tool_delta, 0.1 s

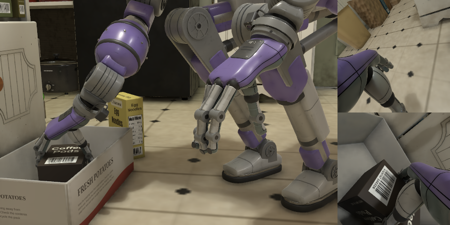R -252 320 895, -2 96 27, -100 0 -9, 96, tips 14 -13 122, 21 108 123, 4 102 126, -12 102 122. L 88 159 548, 0 100 0, 82 0 57, 96, tips 15 12 123, 21 -106 124, 4 -106 125, -13 -107 122. Camera 413, 0 22 97, 100 2 0

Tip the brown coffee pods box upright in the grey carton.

R501501502505500519492t499520504i500488504m500493501r500497501
